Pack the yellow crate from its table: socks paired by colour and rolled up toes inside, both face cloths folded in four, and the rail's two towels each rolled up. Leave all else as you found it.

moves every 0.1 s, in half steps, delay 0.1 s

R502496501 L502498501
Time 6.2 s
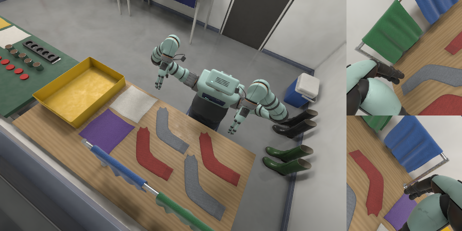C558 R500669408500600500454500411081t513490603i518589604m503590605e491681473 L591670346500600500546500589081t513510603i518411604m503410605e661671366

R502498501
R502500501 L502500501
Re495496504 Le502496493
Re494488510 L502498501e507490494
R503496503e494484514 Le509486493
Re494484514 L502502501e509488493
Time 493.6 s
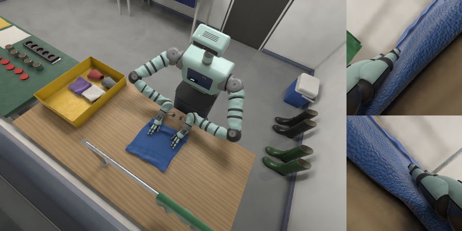C558 R491767380480593468450462422025t546587562i523621581m504629585e453706449 L531767358480593468549538578025t547413562i523380581m504371586e610709351

R489498484498500501500 L489498484498500501500
R492498488 L492498486
R493496490499500502500 L493496490499500502500
R495496491 L493496491
R499498496
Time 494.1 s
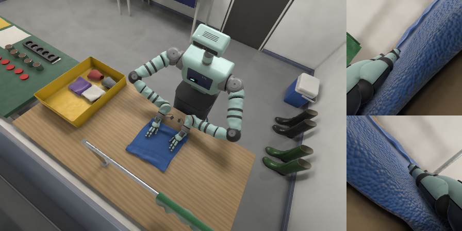C558 R489767376479592467451461422025t546587562i523621581m504629585e453705448 L528767354479592467549539578025t547413562i523380581m504371586e609708351

hold
hold
R501496502
hold
R500490500 L501490502
R500482500501500498500 L501482502501502498500
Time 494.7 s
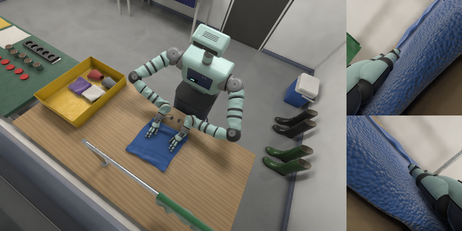C558 R489767376479592467451461422025t546587562i523621581m504629585e453705448 L528767354479592467549539578025t547413562i523380581m504371586e609708351

R502476501505500496500e496476495 L502476501503502497500
R502472501505500496500 L502470501505500496500
R500468500506500498500 L500468500505500496500e498470492
R501466502508500498500 L500466500507500496500
R501464502509500493500 L501466502509500495500
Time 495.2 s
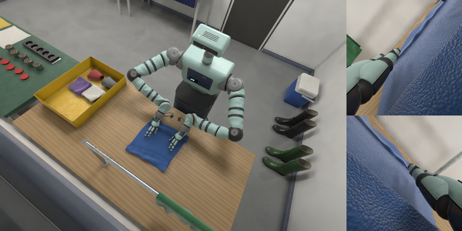C558 R489759376482594472450467420025t546587562i523621581m504629585e452698448 L528759354482594472551533579025t547413562i523380581m504371586e609701349

R501464504510500493500 L501466502510500493500
R504466505512500492500 L503466503512500490500
R506466507512500492500 L504464507512500492500
R507464510512500492500e497462497 L505464509512500492500
R510464514514500490500 L507464510514500490500e499462496
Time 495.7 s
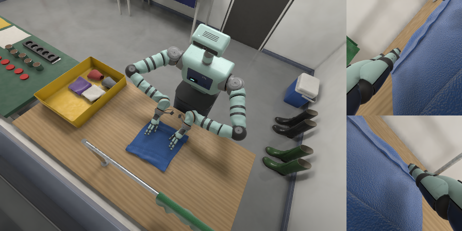C558 R490750377489598482448479417025t546587562i523621581m504629585e450689448 L529750355489598483553520582025t547413562i523380581m504371586e610693348

R511464516514500490500 L510464514514500490500e501460496
R512464520514500492500 L511464516512500492500e501464498
R515466523514500492500 L511466518512500492500
R514462521512502492500 L511464518514500490500
R514466521512500492500 L511466518512500490500
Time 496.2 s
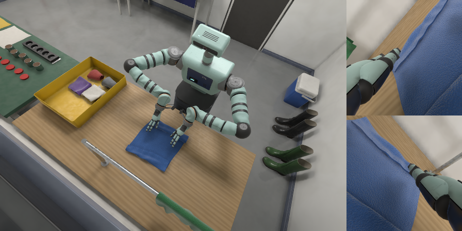C558 R493741383497600495446494416025t546587562i523621581m504629585e450679449 L532742359497600495554505584025t547413562i523380581m504371586e611683347

R514470521512500492500 L511470518510500493500
R511476518509500495500 L508476514509500495500
R510480514507500496500 L507480510507500496500
L504488507
hold
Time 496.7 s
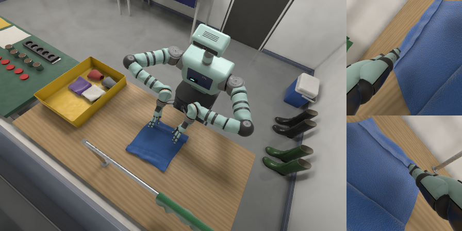C558 R496736387502600503446503416025t546587562i523621581m504629585e450674450 L534736363501600503554497584025t547413562i523380581m504371586e611678347

hold
hold
Lt503502501i500501502
Lt516516510i498508509m500505505
Lt518540525i497516515m500517513
Lt500564537i496523518m500525516
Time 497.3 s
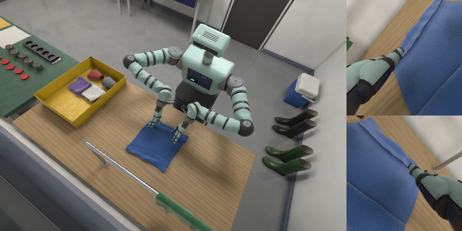C558 R496736387502600503446504416025t546587562i523621581m504629585e450674450 L534736363502600503554497584032t560427571i521387589m504377592e611678347

Lt464577534i497522515m500532514
Lt454562519m500523507
Li499510504m500514503
Lt482519498
Lt492508498
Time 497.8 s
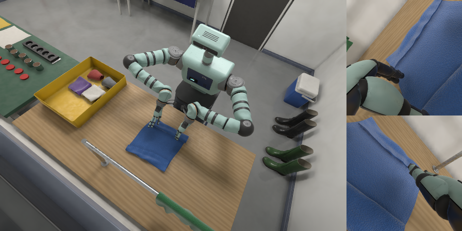C558 R496736387502600503446504416025t546587562i523621581m504629585e450674450 L534736363502600503554497584081t521505605i518412605m504410605e611678347

Rt503498501i500498502m500499501 Lt493504499
Rt516484510i498492509m500494506
Rt518460525i497485514m500482513
Rt500436537i496478517m500471516
Rt464423534i497477515m500470513
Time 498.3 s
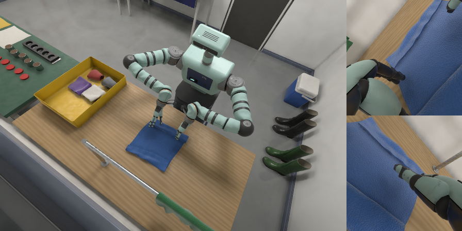C558 R496736387502600503446504416043t564554585i520607595m504612598e450674450 L534736363502600503554497584081t513511603i518414605m504410605e611678347

Rt454438519i498483509m500480507
Rt464463505i499490505m500488503
Rt483481497
Rt491492498
Rt493496499
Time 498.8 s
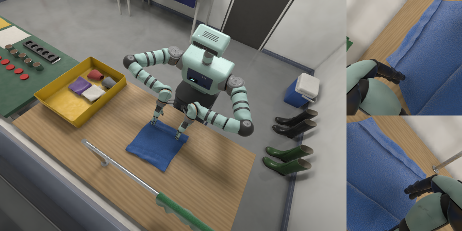C558 R496736387502600503446504416081t519492604i518590604m504590605e450674450 L534736363502600503554497584081t512511603i518414605m504410605e611678347

hold
hold
R504500505497500503500t499501500i500498501 L504500507496500501500t500498501i500499500m500502500
R504504507493500504500t500506502i500494502m500498500 L508506512493500504500t500494501i500501500m500503500
R505510509490500507500t500504501i500498501 L511510516490500507500t500494501i500503500m500505500
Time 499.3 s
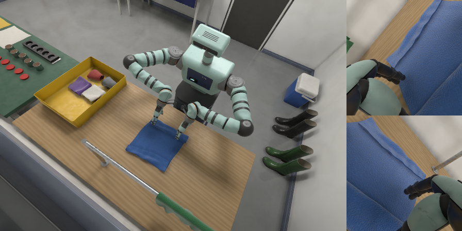C558 R496737387500600500446500416081t513491604i518587605m504589605e449675450 L534737364500600500554500584081t512509604i518415605m504412605e611679347

R505512511488500510500t500505501i500496500m500493500 L511512518488500508500t500495501m500505500
R505516511486500510500t500504500i500497500m500490500 L509514518486500508500i500504500m500505500
R505518511484500509500t500507500i500495500m500494500 L509516516486500510500t500496500i500506500m500507500
R505518509484500509500t500509500i500494499m500495500 L508520514486500510500t500491500i500504500m500505500
R505518509486500510500t500506500m500493500 L508520514486500508500t500492499i500505500m500507500
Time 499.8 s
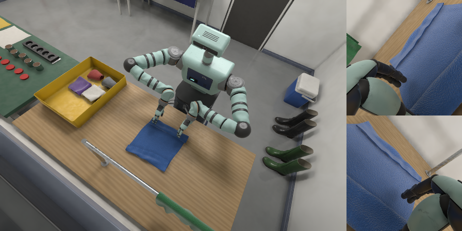C558 R496742389492599487447484417065t513501605i517577607m504580605e450681449 L536742367492599487554515583066t513500605i517422606m504421605e609684347

R504520507488500510500t500504500 L505520511486498508500t500492499i500504500
R504520505490500507500t500504500i500495499 L504520507490500507500t500497500m500505500
R503522503493500504500i500498500m500495500 L503520503495500504500t500496500i500504500m500505500
R502522501t500504500i500497500 L503522503i500504500m500505500
R502520501t500502500m500499500 L501522502t500500499i500499500m499500500
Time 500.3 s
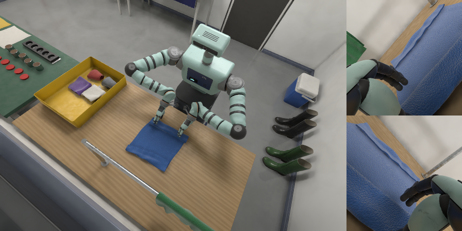C558 R497748390487597479448475418052t513507605i517572606m504571605e450689448 L537748369487597480552524582052t513492605i517428606m504428605e607692348

R502520501t500508500i500495500m500498500 L501520502t500495500i500503500m500502500
R501516502t500501500i500498500m499499500 L502516501t500499500i500501500m500501500e498508501
R501512502t500504500i500498500m500497500e503504497 L501510502499500502500t500496500e498504501
R500504500495500504500t500501500i500499500 L501504502495500504500t500492500i500505500m500504500
R500498500491500507500t500504500i500498500 L500500500491500507500t500496500i500504500m500505500
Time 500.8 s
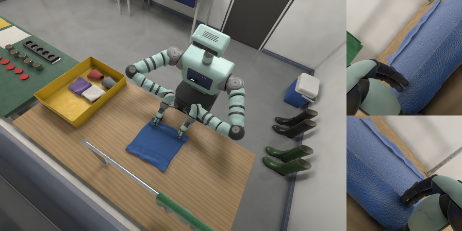C558 R497753390486596478448473419045t513512605i517569606m504569605e451692447 L537753368486597478552526581045t513488604i517430606m504430605e607695348

R500498500490500507500t500510498i500493499m500497499 L500498500490500507500i500504500m500505500
R502498499489500505500t501516497i500489498m500494499 L500498500490500507500t500498500m500501500
R502500499490500507500t501516497i500489498m500493499 L498498499490500507500t500491499i500506499m500502499
R499500498490500507500t501512497i500491498m500493499e501526504 L499500498490500507500t501485497i500510498m500504499e503524503
R499498498490500507500t500508498i500493499m500494499 L500500500490500507500t501484497i500511498m500506499e508532506
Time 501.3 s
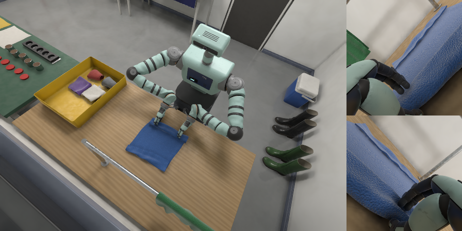C558 R496753389480593468450463422018t514528602i517557604m504561604e452697448 L536753367480593469550537578029t513478604i517439605m504436605e607700349

R500498500490500507500t500506499i500494500m500494500e501530510 L500498500488500508500t501488497i500508499m500506499
R500498500488500508500i500495500 L500498500488500508500t500492498i500506499m500506499e508526506
R498500501488500508500t500506499i500495499m500496500e503530512 L500500500490500507500t500494498i500505499m500506499e510530507
R499500498490500507500t500507498i500494498m500495499 L498498499490500507500t500495499i500505499
R499500498490500507500i500494498e503528510 L499500498490500507500t500495499i500505499m500503500e506524507
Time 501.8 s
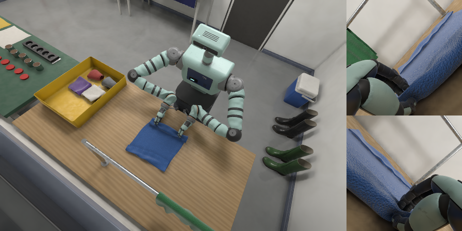C558 R496753388474587459453451426008t514533602i517552604m504555604e452704450 L535753367474588459547548574009t514466601i517447604m504445603e609707351

R499500498490500507500t500507498m500496499 L499500498490500507500t500495499i500505499m500503500
R498500501490500507500i500494499e503522510 L500498500490500507500t500495499i500506499m500503500e506522507
L500498500493500504500t500494499i500507499m500503500
Rt501507498i500493499m500497500 Lt500494498i500507498m500503499
Rt501508498i500493498 Lt500493498i500508498m500504499
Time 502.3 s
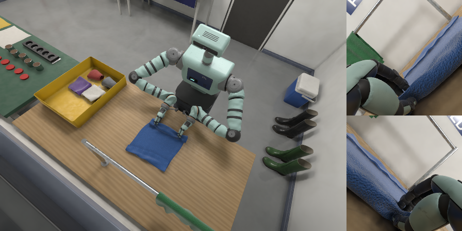C558 R495753387470583453455445430006t514533602i518551604m504553604e453709452 L535753366471583453545555570006t514466602i518447605m504447604e611712352

Rm500496499 Lt500492497
Rt501509497i499492498m500495499
Li499508497m500504499
Rt500509496i499491497
Rt501510496m500495498 L500498500
Ri500491497 Li500508497
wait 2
R499498498503500497500 L500496500504500499500e504500501
R499498498507500496500 L501494502507500496500e508500500
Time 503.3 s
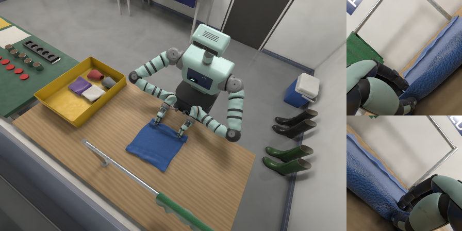C558 R495753387471584454455446429005t514533603i518550605m504551605e453708452 L535753366471584454545554571005t514466602i518448604m504448604e611712352

R499494498510500493500 L501490502510500493500e508498498
R500492500514500490500 L501490502512500492500t500491497e507494496
R502490501516500489500t501511496 L501488502514502490500e507486494
R502488501516500489500 L503488503516502489500e504480493
R501486504518500489500 L503488503520500488500i500509498e500476492
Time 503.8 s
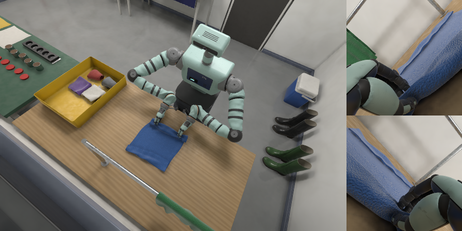C558 R495752387478591466451459423005t514533603i518550605m504550604e451703452 L535752366478591466550541577005t514466602i518448604m504448604e613710351

R503486503521500488500 L501486504521500486500e497472490
R504486505525500485500 L504486505522500483500m500504499e498468492
R504486505526500482500 L504484507524500483500t500490496i499509497e500466492
R506484507526500482500i499492497m500496499 L504484507527500484500t500489496m500504499e500466492
R507484509527500484500t501512496 L506486507527500484500
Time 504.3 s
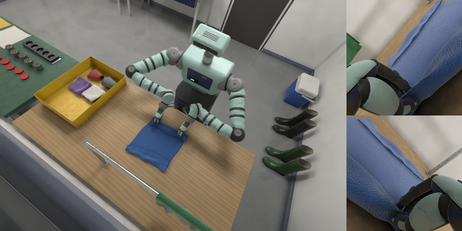C558 R496750389491598485447482417004t514533603i518549605m504550604e450695451 L536749368490598485553518583005t514467603i518449605m504449604e613704350

R505486509527500484500 L507486509526500482500
R507486509526500482500i500492497 L505486509526500482500i500509497m500504499
R507486509526500482500 L505486509526500482500t500488495
R504486507524500483500 L506486507526500482500
R504490505526500482500t501511496i500493498 L506488507526500482500t500487495
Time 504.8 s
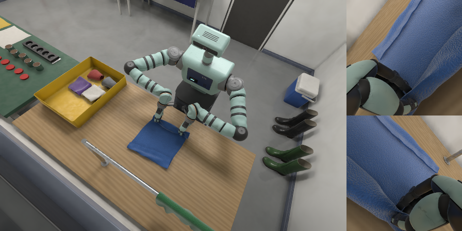C558 R498747392506599510447512416004t513532604i518549604m504549604e449687451 L538746370507599510554488583005t514468603i518450605m503450604e612696348

R504492505527500484500t501510496 L504492505527500484500
R503494503527500484500 L501494502527500484500
R502496499526500482500 L500496500526500482500
R499496498528500482500t500509497i499494498 L498498499526500482500t500488496
R497498497528500482500i499495498 L496498495528500482500i499507498
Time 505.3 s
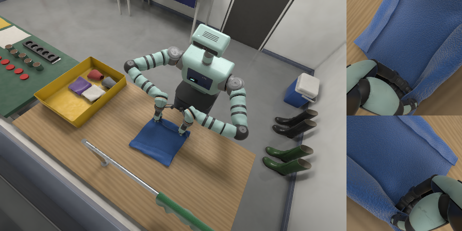C558 R499745393523590538452544424004t514532604i518548604m504548604e450684449 L539745372524590537548456576005t514468604i518451604m503451604e610692348

R496500495528500482500 L496500493529500479500
R496500495530500481500t500509497m500498500 L495500491529500479500
R494500493530500481500i500496499 L495500491528500482500t500489496
R494500493528500482500m500499500 L493500490528500482500t500490496i500506498
R493500491528502482500t501508497 L492500486528500482500t500491497i500505499m500502500
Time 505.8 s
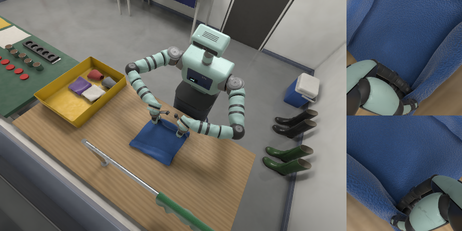C558 R498746391538570560462571441004t513531604i517548604m504548605e453685443 L537745369539570560538428559005t514468604i517451605m503451604e604691348

R493502490528502482500 L491502484528500482500
R495502489528500482500t500507498i500497499 L489502484528500482500t500492498i500504499
R495502489528500482500t500506498 L489502484528500482500
R493502490526500482500 L489502484526500482500t500493498i500503499
R493502490522500483500 L490502486523500485500t499494498i500502499m500501500
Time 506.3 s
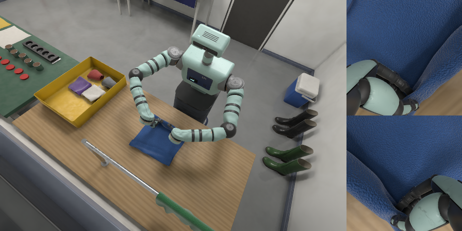C558 R496746389548546575475589461004t513531604i518548604m504548605e458687436 L535746365548546575525411538006t514469605i518451605m503451605e595692350

R496502493520500488500 L492500488518500489500t499495499i500501500
R497500497514498492500 L495500491512500490500t499496499
R498498501507498496500 Li500501500m501500500
L502498501502500499500t499496499
R502496501t500505499 Lt499497499
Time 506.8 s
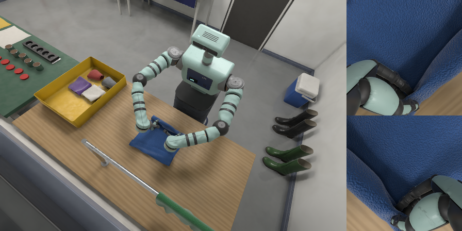C558 R495746387551531580483595474004t513531604i518548604m504548605e465690429 L533746363551531580517405526007t513470605i518451605m504451605e585694354

Li500501500m500501500
Ri500498500
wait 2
Rt500503499 L503496503
Ri500499500
Rt500502499m499500500
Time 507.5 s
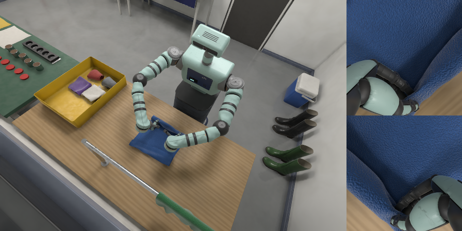C558 R495746387551531580483595474005t513531604i518548605m503549605e465690429 L533746363551531580517405526007t513470605i518450605m504451605e585694354

hold
Rt500501500i500499500
hold
R501498502m501500500
R498498499 L499496498t499498500
R495496495t500501500 L496498493
R493496491m500499500 L493498490t499499500i500502500
R492498488499502498500m500501500 L490498488499500498500t500498499i500503500m500502500
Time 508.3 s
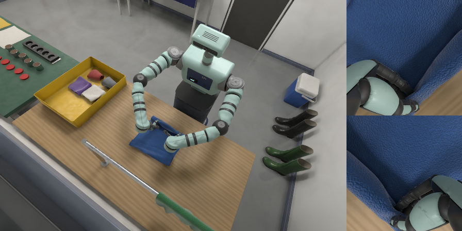C558 R494746385551531580483595474006t513530605i518548606m504549605e467690428 L532746361551531580517405526008t513471605i518450606m504451606e583694355

R492498488m500498500 L492498488
R491498490 L493498490t499497498i500503499m499503499
R493498491495500504500t500502499i500498499 L493498491495500504500t499496498
R496498493490500507500 L495498491490500507500t499495498
R496498495490500507500i500498500 L496500493490500507500i500502499
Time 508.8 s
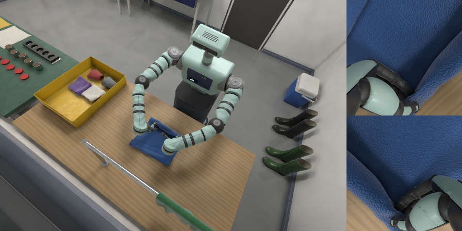C558 R491747382551534579482594472005t513530605i518548605m504548605e468691427 L529747358551533579518406528007t513472605i518452605m503453605e580694357

R496500495490500507500i500498500 L496502495490500507500t499494499
R496502495488500508500 L496502495488500508500t500495498i500503499m501502499
R496504495488500508500 L498502494488500508500t501491497i500506498m501503499
R498502499491500507500t500503499 L499502498491500507500
R500500500495500504500t500502499i500499499m499500499 L502500499495500505500
